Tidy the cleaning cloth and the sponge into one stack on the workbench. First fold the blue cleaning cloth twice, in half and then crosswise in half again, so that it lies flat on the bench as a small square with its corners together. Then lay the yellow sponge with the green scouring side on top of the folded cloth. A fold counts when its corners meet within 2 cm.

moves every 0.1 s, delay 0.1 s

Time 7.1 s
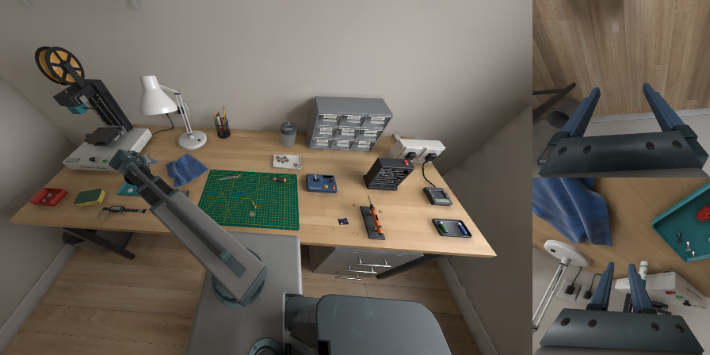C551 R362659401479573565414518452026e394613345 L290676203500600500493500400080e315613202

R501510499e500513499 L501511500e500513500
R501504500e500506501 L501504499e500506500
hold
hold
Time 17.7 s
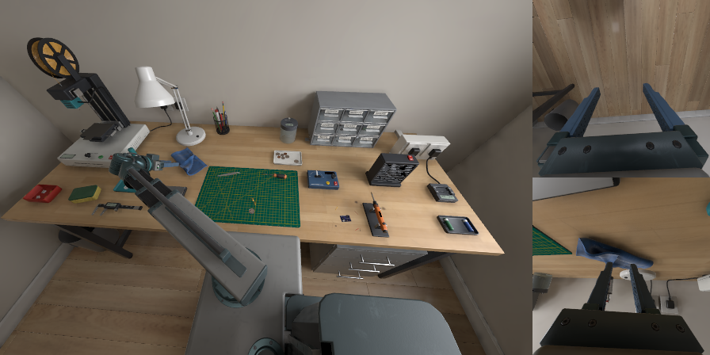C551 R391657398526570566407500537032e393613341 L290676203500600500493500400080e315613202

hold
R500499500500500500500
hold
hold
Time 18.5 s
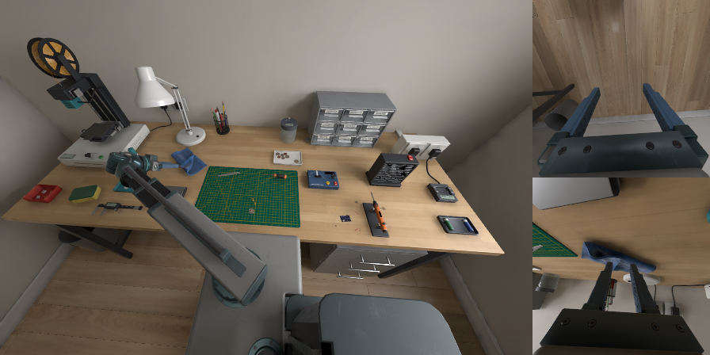C551 R391659398531572562407511534035e390613344 L290676203500600500493500400080e315613202

R505504503486488483500
R506504503485488483500
R506504503484488484500
R505504502484488485500
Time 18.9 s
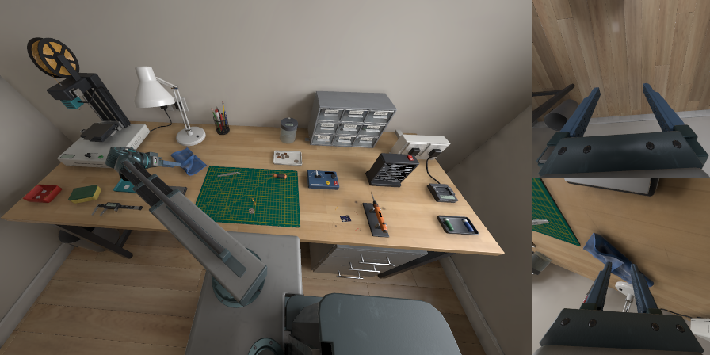C551 R393661399540576551409540511035e387613352 L290676203500600500493500400080e315613202

R505504502485489488500
R505505503486490492500
R506507504488493497500
R506508503491496501500
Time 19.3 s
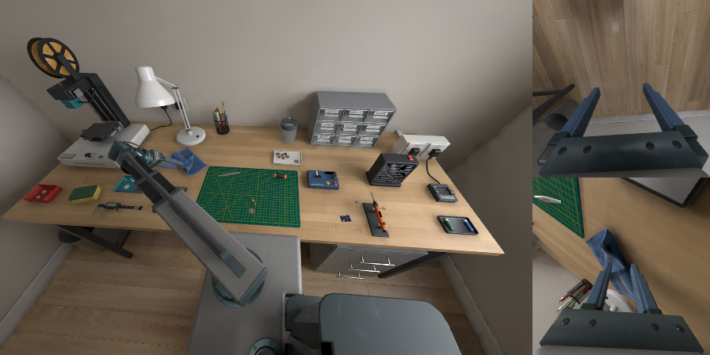C551 R395664400544580541416553486035e386613359 L290676203500600500493500400080e315613202

R505506503494498503500
R503504502496499502500
hold
hold
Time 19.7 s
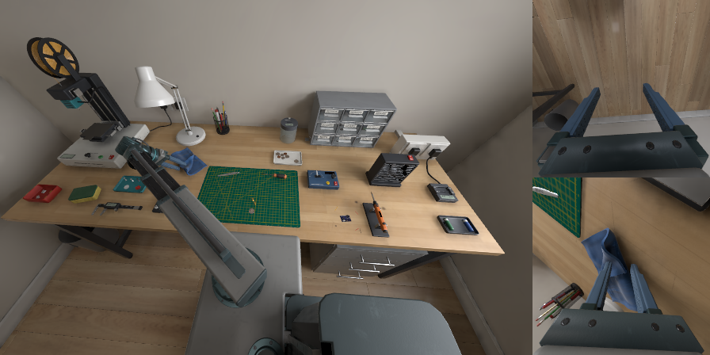C551 R397666402541585535416549479035e389613362 L290676203500600500493500400080e315613202

R501499499500500501500
hold
R501498500500500500500
R501498500500500500465
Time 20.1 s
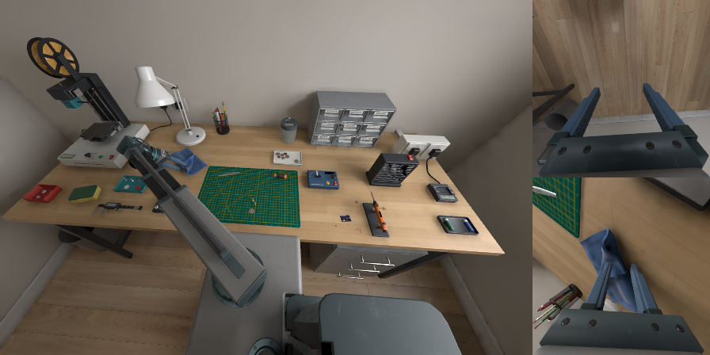C551 R397667402540585535415549479035e389613362 L290676203500600500493500400080e315613202

R502498500
R503497500501500499500
R503497500
R501498500500500500500
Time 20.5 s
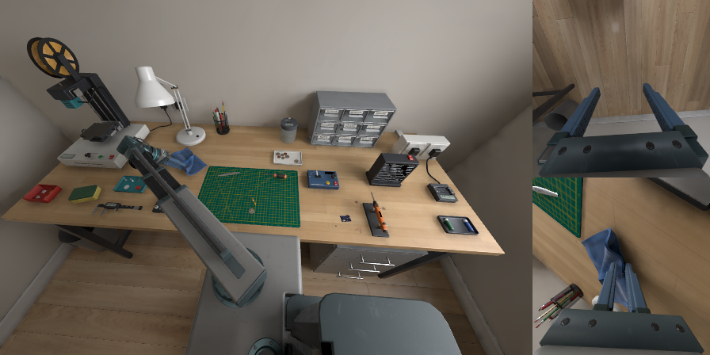C551 R397666402541584535416550479008e389613362 L290676203500600500493500400080e315613202

hold
hold
R501498499
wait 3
R501495499503500499500
R502491499507500499500
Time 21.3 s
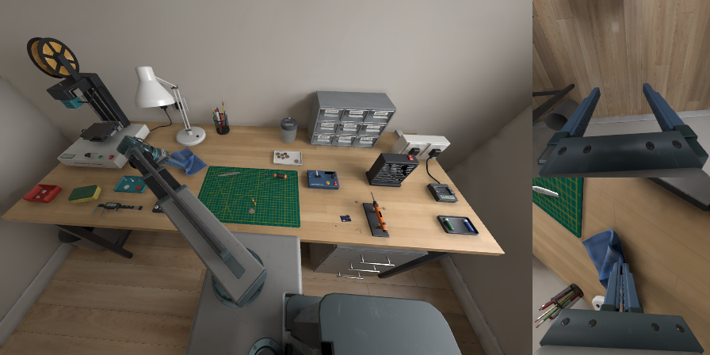C551 R397666402541584535416550479003e389613362 L290676203500600500493500400080e315613202

R505486500513501501500
R508483501519501504500
R512482502521501509500
R515484503520502514500
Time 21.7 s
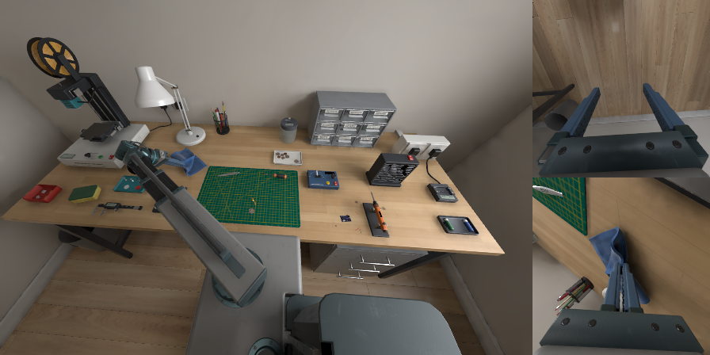C551 R400661402539576552414550491003e395613351 L290676203500600500493500400080e315613202

R517488503517502519500
R518491503514502522500
R519495503510502525500
R520498503506502526500
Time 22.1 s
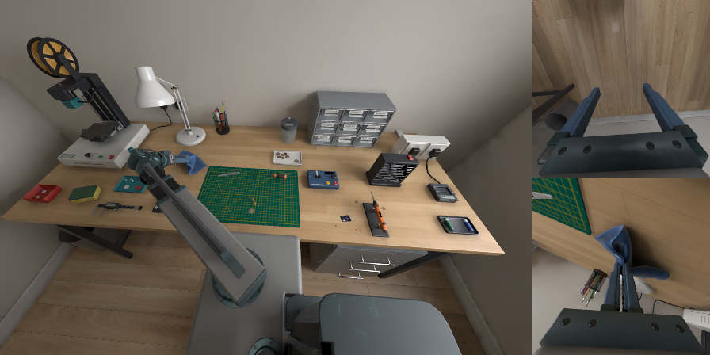C551 R406657404523570568404528503003e409613344 L290676203500600500493500400080e315613202

R520503503500502526500
R520505502497502524500
R516504501496501518500
R510503500496501512500
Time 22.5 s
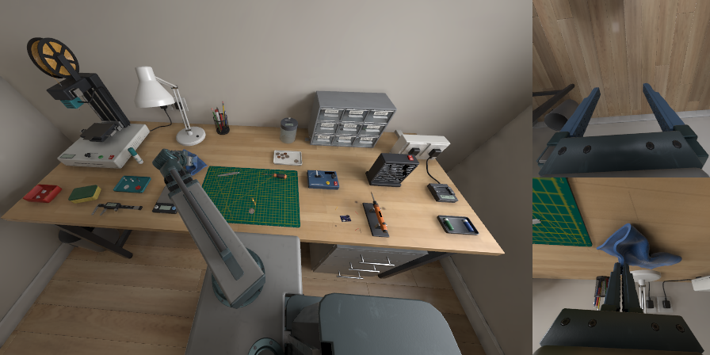C551 R415659405496572569401487508003e433613342 L290676203500600500493500400080e315613202

R505501501
R502499500499500502500
hold
hold
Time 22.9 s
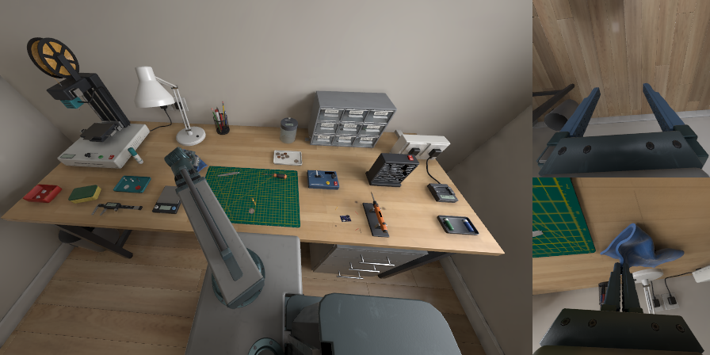C551 R417660405491574567402480509003e436613342 L290676203500600500493500400080e315613202

R506501501498501501500
R512505502495502502500
R516509503492503502500
R518511503491504502500
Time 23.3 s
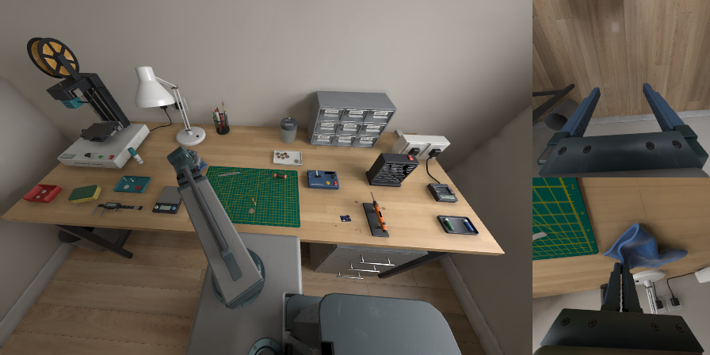C551 R420661406490577563403479511003e439613346 L290676203500600500493500400080e315613202

R513510502491503500500
R507508501492502498500
R503505500
hold
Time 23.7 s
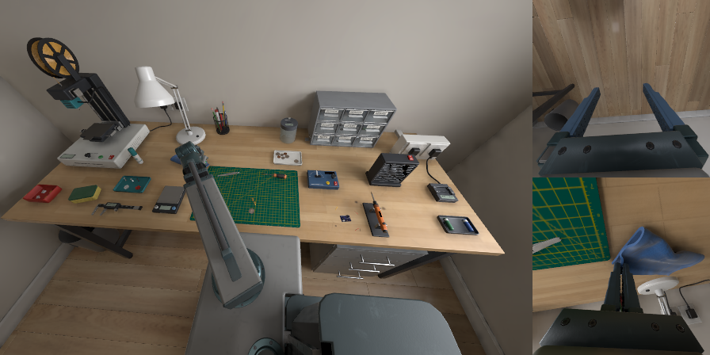C551 R424666407493584554403481518003e440613351 L290676203500600500493500400080e315613202

R502499499500500500500
hold
hold
R500498500500500500531
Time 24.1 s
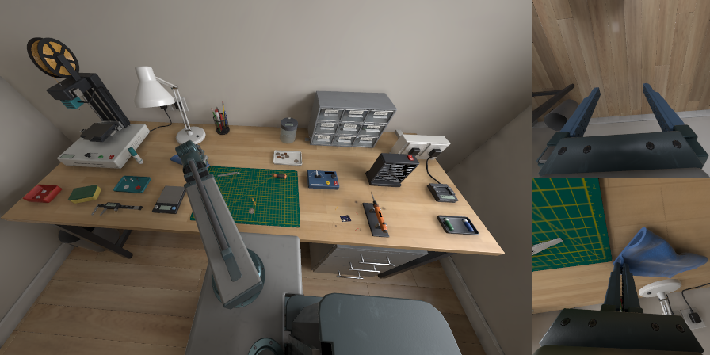C551 R424666407493584553403481518003e440613351 L290676203500600500493500400080e315613202

hold
hold
hold
hold
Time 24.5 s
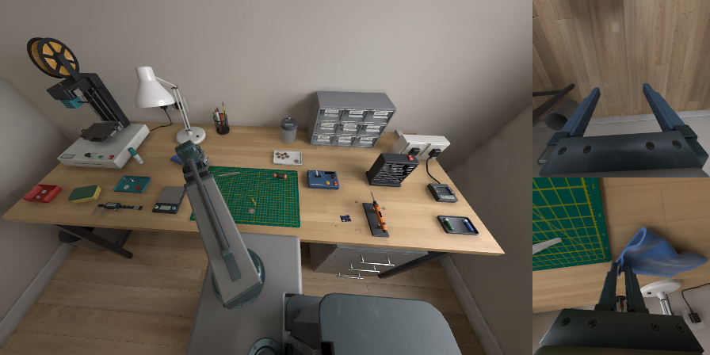C551 R424666407494584553403481518027e440613351 L290676203500600500493500400080e315613202

hold
R501498499501500500500
R500494500504501500500
R497489501508503499500
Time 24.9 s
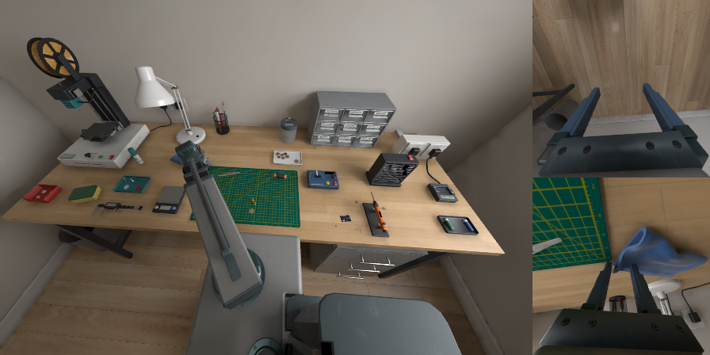C551 R424665407494583555403481518034e439613350 L290676203500600500493500400080e315613202

R487485505511506498500
R475483511512508497500
R464487517508511495500
R458492520504513494500
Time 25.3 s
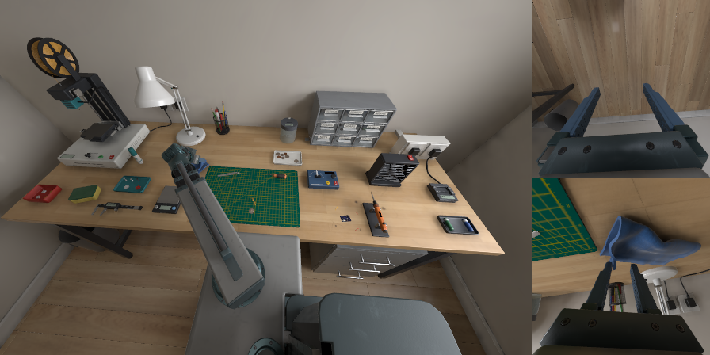C551 R414660412506574567405483527034e425613350 L289676203500600500493500400080e315613202

R455496522501514493500
R455498521499515493500
R456499521497515493500
R459500519496514494500
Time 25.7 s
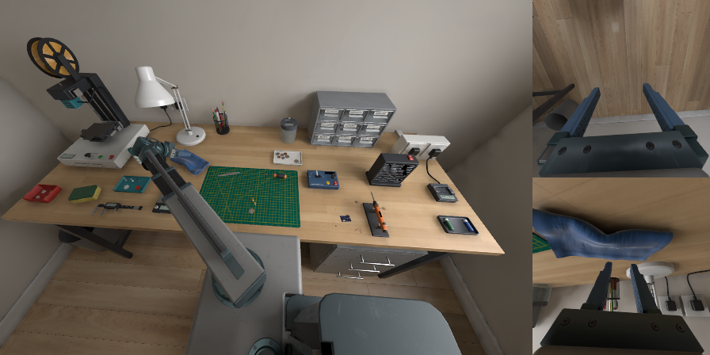C551 R395659421528573562412494547034e394613364 L290676203500600500493500400080e315613202

R469499515497511496500
R479499510498508497500
R490498504
hold
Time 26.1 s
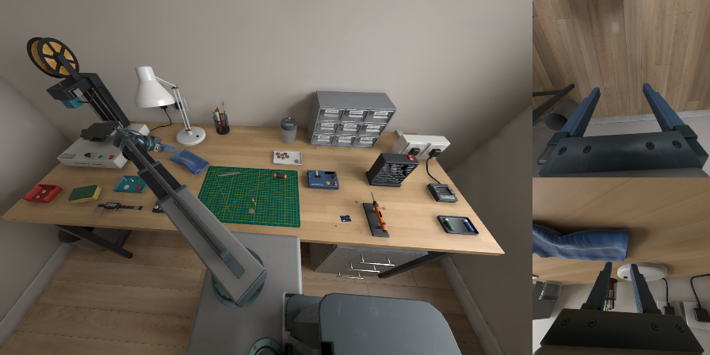C551 R384660426539573555418500558034e377613374 L290676203500600500493500400080e315613202

hold
hold
R501503499496500500500
R502508499491500500500
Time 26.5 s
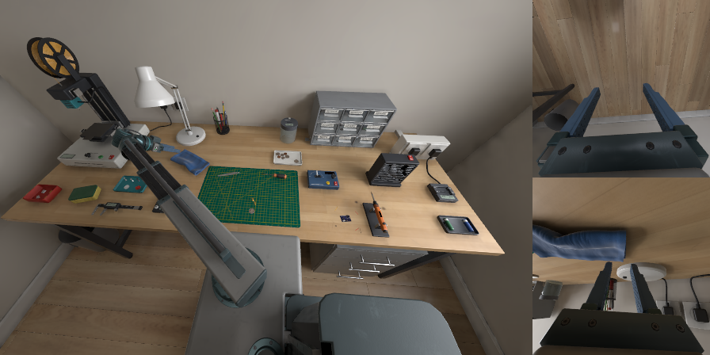C551 R384660426539575554418501558034e377613374 L290676203500600500493500400080e315613202

R502512499487500500500
R502514498485500501500
R502513498487499503500
R503510498490499504500
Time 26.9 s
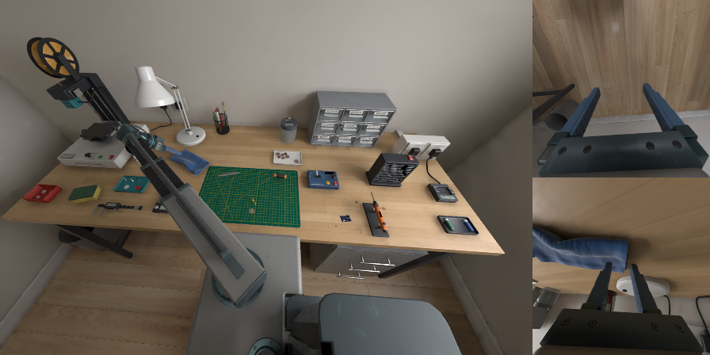C551 R385666426538583540418510557034e377613381 L290676203500600500493500400080e315613202

R502507498493500504500
R501504499496500503500
R500501500498500502500
hold
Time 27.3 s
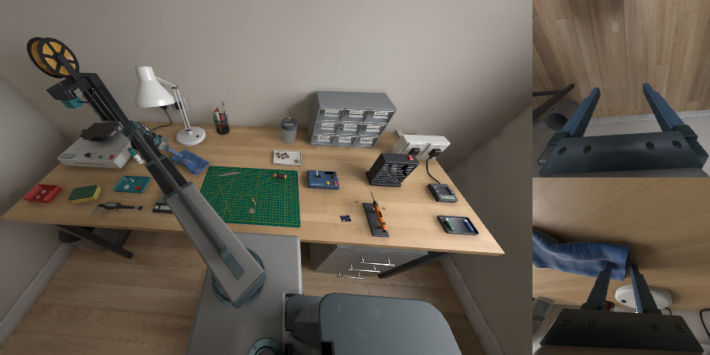C551 R385669425533589532417511555034e380613386 L290676203500600500493500400080e315613202

hold
R500499500500500500467
hold
hold
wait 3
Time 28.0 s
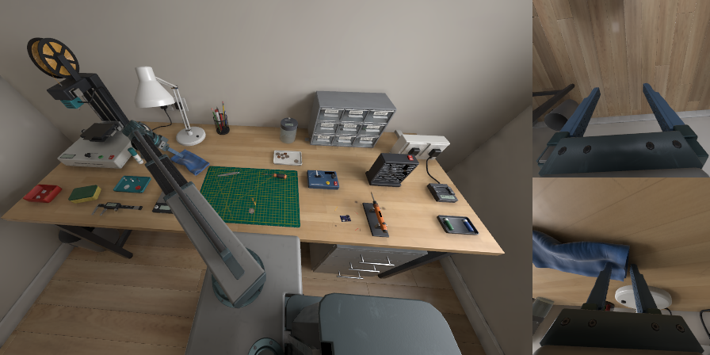C551 R385669426534589532417512555020e380613387 L290676203500600500493500400080e315613202

hold
hold
hold
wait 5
R500497500503500500500
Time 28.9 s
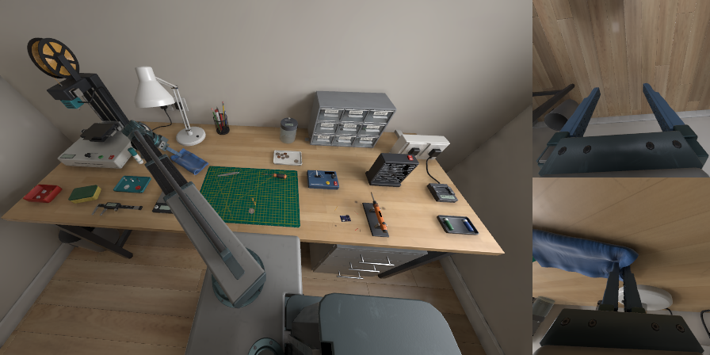C551 R385669426534589532417512555007e380613387 L289676203500600500493500400080e315613202

R500494500506500499500
R502490499510501499500
R505486498513501499500
R508482496515501499500
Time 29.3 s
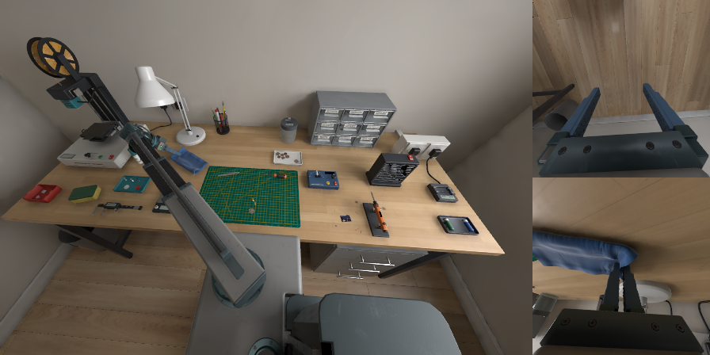C551 R386666425536583542418506557005e380613380 L290676203500600500493500400080e315613202

R511479493516500498500
R515476489516499497500
R520474486516499496500
R526475482515498497500
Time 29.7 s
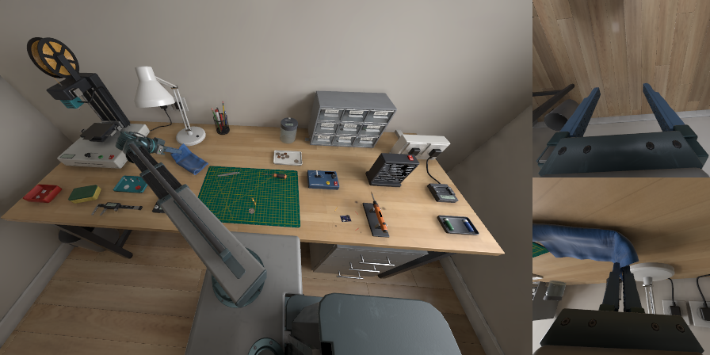C551 R392657421539569561418496557005e385613365 L290676203500600500493500400080e315613202

R531479479512498499500
R533487477508497502500
R532494478505497504500
R526499483502498505500
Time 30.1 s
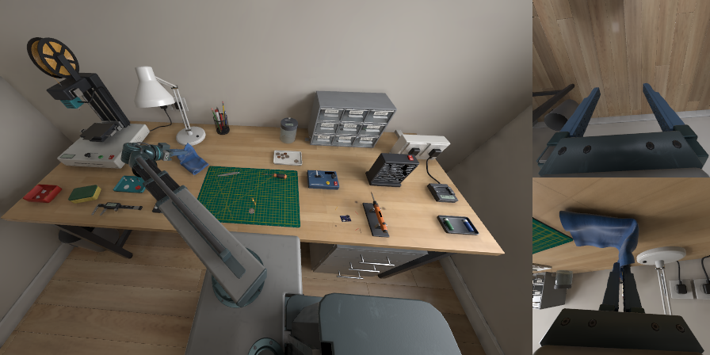C551 R406651411535561571416488552005e401613349 L290676203500600500493500400080e315613202

R517501489500499504500
R508501495
hold
hold
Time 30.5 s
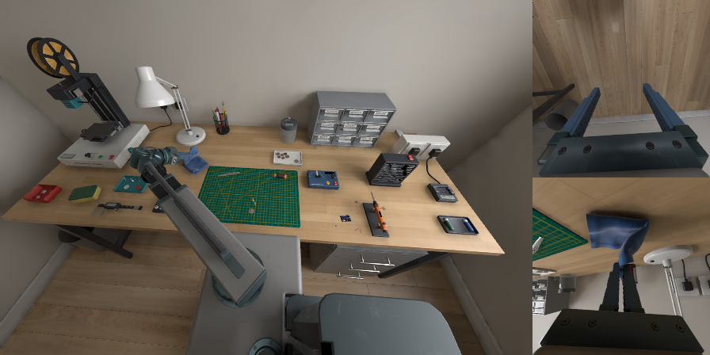C551 R410652409533562571416485552005e407613346 L290676203500600500493500400080e315613202

hold
R505501497500502502500
R511504494498504505500
R516510491496504508500
R518516489493503510500
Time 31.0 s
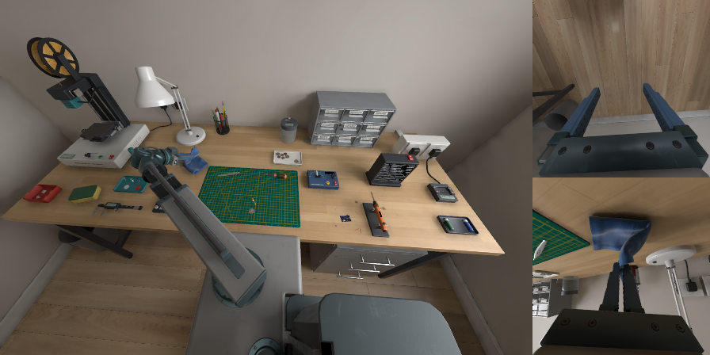C551 R413654407532565569418482555005e411613346 L290676203500600500493500400080e315613202

R515520490490502511500
R510521492488500510500
R505516496489499507500
R502510498492500504500
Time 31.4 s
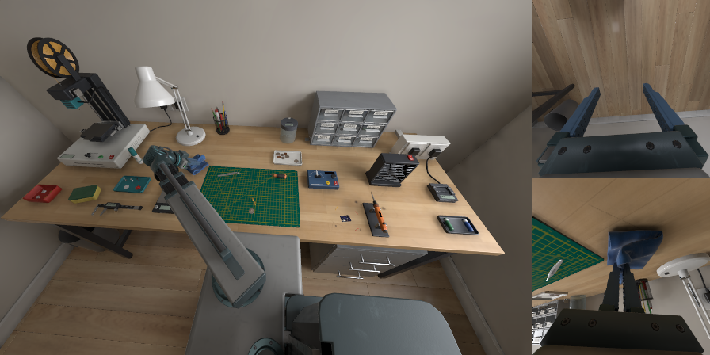C551 R418663403523579557422479559005e420613349 L290676203500600500493500400080e315613202

R501505499496500502500
R501501500499500501500
hold
hold
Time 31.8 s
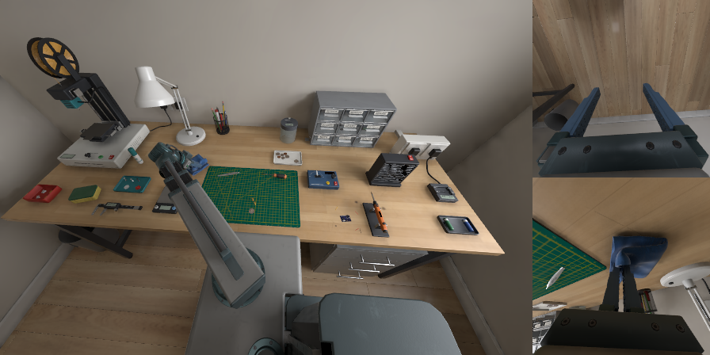C551 R418665403520582553422481560005e420613350 L290676203500600500493500400080e315613202

R501498499500500500527
hold
hold
hold
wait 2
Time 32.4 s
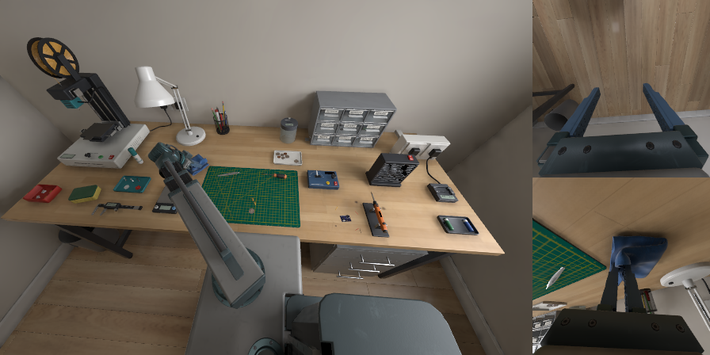C551 R418665403521582553422481560023e420613350 L290676203500600500493500400080e315613202

hold
hold
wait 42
R501497499502500500500
R500493499504500499500
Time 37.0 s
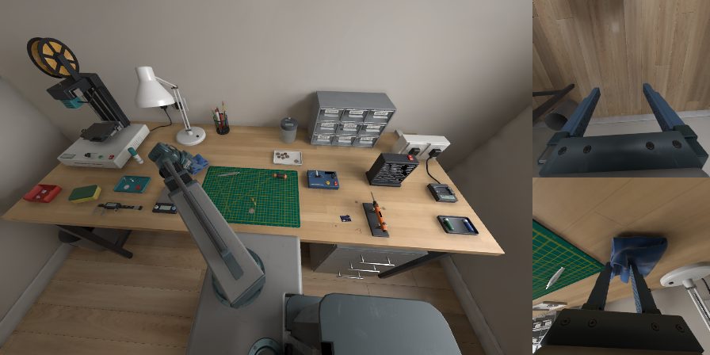C551 R418665403521582553423481560032e420613350 L290676203500600500493500400080e315613202

R499487498508500497500
R498481498511501494500
R497479499511502491500
R497482501507503489500
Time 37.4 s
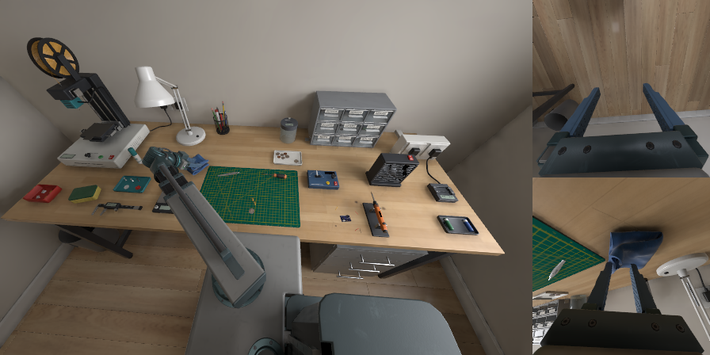C551 R417658403528572564422479558032e416613344 L290676203500600500493500400080e315613202

R496485503503505487500
R495487504499506485500
R496490504497506486500
R498492503498504490500
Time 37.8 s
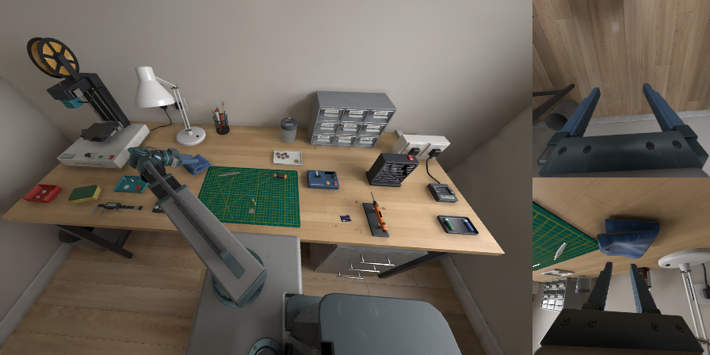C551 R415653404547564561424495564032e403613348 L290676203500600500493500400080e315613202

R500494501499503495500
R500497500499501498500
hold
R501498499500500500500
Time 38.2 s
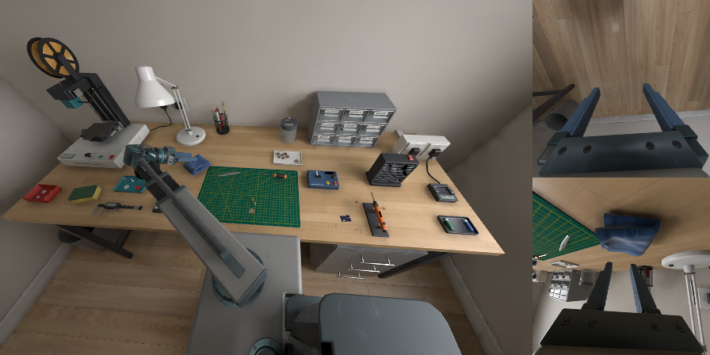C551 R414652405552562559425500566032e400613350 L290676203500600500493500400080e315613202

R501498499
R506500499500500502468
R515503497500500504500
R526506495500500507500
R533509494500500510500
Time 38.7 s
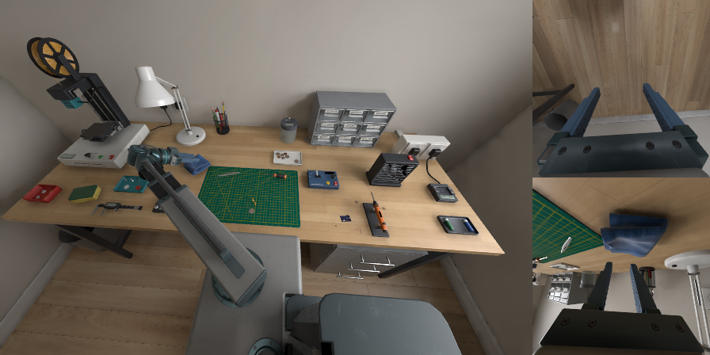C551 R420654404548565559425496566030e407613349 L290676203500600500493500400080e315613202

R535513494496501511500
R532519494491500510500
R524522496488500510500
R514522497486500511500
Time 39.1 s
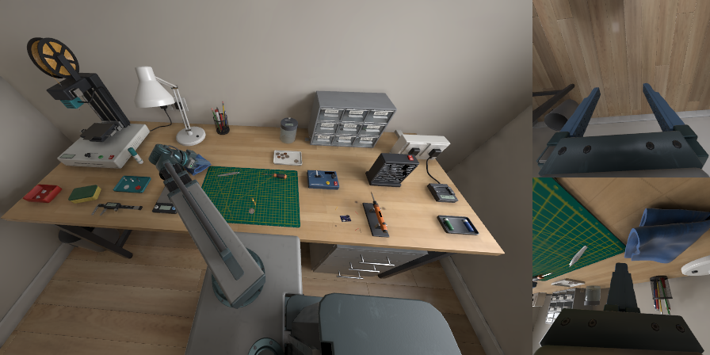C551 R432661401539576553426491567000e421613348 L290676203500600500493500400080e315613202

R504518500487500509500
R499513502490500507500
R495507503494500505500
R493502504
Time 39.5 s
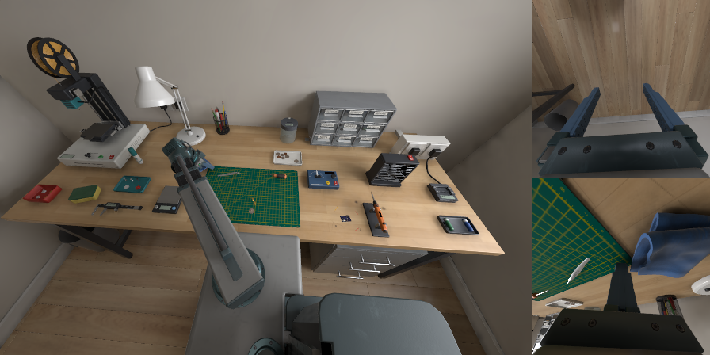C551 R434668402528588539427493568000e429613355 L290676203500600500493500400080e315613202

R493499504
R494499504
R496498502
hold
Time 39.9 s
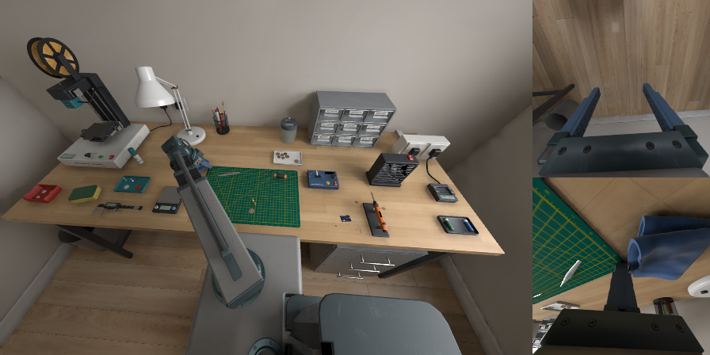C551 R430669404528588538427493568000e426613359 L290676203500600500493500400080e315613202

hold
hold
R503495497502500498500
R505491495506499496500
R504485494509497493500
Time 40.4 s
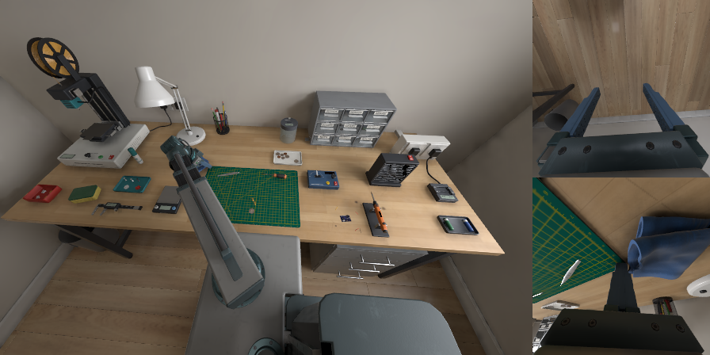C551 R431668403529587540427493568000e426613356 L290676203500600500493500400080e315613202

R502480494512495491500
R499478495513493490500
R497477495512491491500
R493478494511488492500
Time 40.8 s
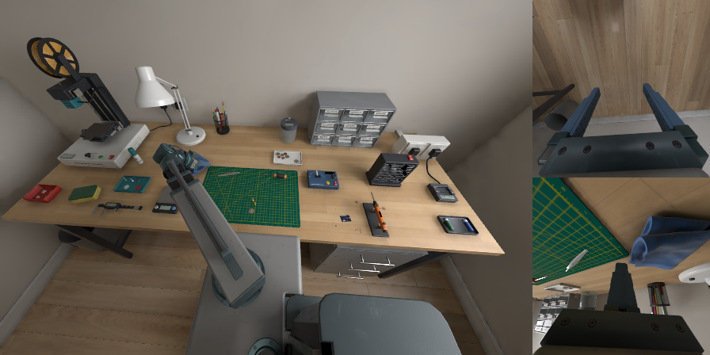C551 R431660401536574557421492560000e423613344 L290676203500600500493500400080e315613202

R490481493509487493500
R491484494507489495500
R493488496506491496500
R497492498
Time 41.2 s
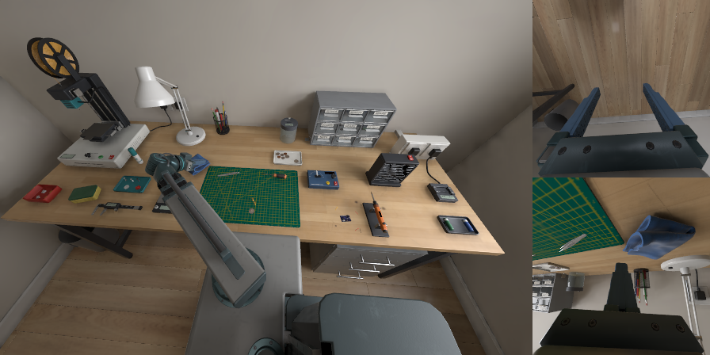C551 R427653399531563571411494545000e424613335 L290676203500600500493500400080e315613202

R499497499
hold
hold
R491498496500495499540
